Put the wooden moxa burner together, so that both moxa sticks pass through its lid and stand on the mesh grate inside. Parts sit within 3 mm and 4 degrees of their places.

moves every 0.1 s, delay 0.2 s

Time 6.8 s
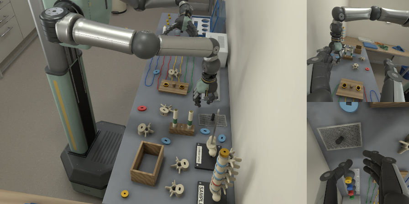C543 R556726495501599514401500511025t500478645i523521647m500521647r477521647e488630462 L530676559480507402403487519126t500576645i523426647m500426647r477426647e475679663

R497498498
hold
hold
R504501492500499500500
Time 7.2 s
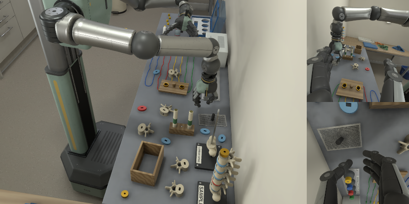C543 R556726494502599514401500511025t500478645i523521647m500521647r477521647e487630462 L529676559480507402403487519126t500576645i523426647m500426647r477426647e475679663

R511504484
R517507478500498500500
R520511475t500502500i500498500m500498500r500498500e509517542
R517514478500499500500t500506500i500495500m500495500r500495500e507524546
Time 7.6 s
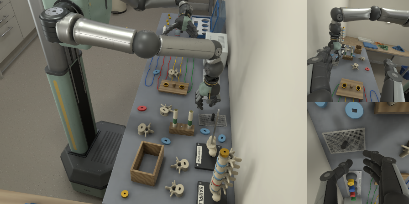C543 R560728488501599514400500509025t500478645i523521647m500521647r477521647e489632468 L529676559480507402403487519126t500576645i523426647m500426647r477426647e475679663

R513513486500499499500e503529540
R506513494t500506500i500495500m500495500r500495500e499525525
R500513500500499499500t500506500i500495500m500495500r500495500e498517512
R497509500t500505500i500495500m500495500r500495500
